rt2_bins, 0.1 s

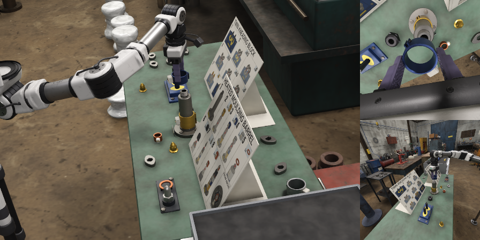R 818 -19 232, 0 2 -100, -53 -85 -1, 56. Base. Camera 267 -1685 1166, 26 80 -54, 93 -36 -10

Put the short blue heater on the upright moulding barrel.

0 129 126 123 129 126 120 148 128 128 128
